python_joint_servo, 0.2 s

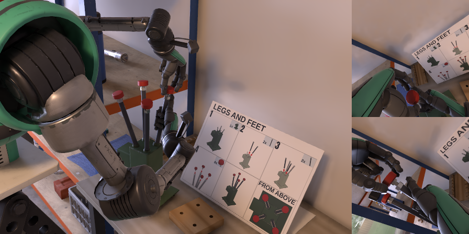R joints 18 14 -34 66 136 -41 -16, 487 46 317, -13 97 18, 98 16 -14, 0, tips 64 97 77, 22 46 65, 5 47 60, -12 46 60, -29 50 76. L joints 73 12 -78 81 42 -94 70, 521 -11 394, -16 12 -98, -98 -16 15, 39, tips 15 -20 124, 23 -74 126, 6 -74 125, -10 -40 66, -21 -39 60. Torso joints 438. Base. Camera -284 -741 897, 66 58 -48, 66 -75 1
right.servo_j([0.308, 0.241, -0.593, 1.149, 2.379, -0.712, -0.271])
right.gripper.move(0.000)
right.move_thumb(0.064, 0.097, 0.077)
right.move_index(0.022, 0.046, 0.065)
right.move_middle(0.005, 0.047, 0.060)
right.move_ring(-0.012, 0.046, 0.060)
right.move_little(-0.029, 0.050, 0.076)
left.servo_j([1.269, 0.205, -1.361, 1.407, 0.733, -1.640, 1.216])
left.gripper.move(0.039)
left.move_thumb(0.015, -0.020, 0.124)
left.move_index(0.023, -0.074, 0.126)
left.move_middle(0.006, -0.074, 0.125)
left.move_ring(-0.010, -0.040, 0.066)
left.move_little(-0.021, -0.039, 0.060)
torso.move(0.438)
base.move(0.000, 0.000, 0.000)

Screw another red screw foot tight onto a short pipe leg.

right.servo_j([0.308, 0.254, -0.601, 1.167, 2.367, -0.699, -0.264])
right.move_thumb(0.064, 0.096, 0.080)
right.move_index(0.023, 0.046, 0.062)
right.move_middle(0.005, 0.048, 0.057)
right.move_ring(-0.013, 0.046, 0.059)
right.move_little(-0.029, 0.049, 0.074)
left.servo_j([1.285, 0.077, -1.382, 1.260, 0.683, -1.813, 1.482])
left.gripper.move(0.029)
left.move_thumb(0.015, -0.024, 0.124)
left.move_index(0.023, -0.069, 0.126)
left.move_middle(0.006, -0.069, 0.125)
left.move_ring(-0.011, -0.040, 0.066)
left.move_little(-0.021, -0.039, 0.059)
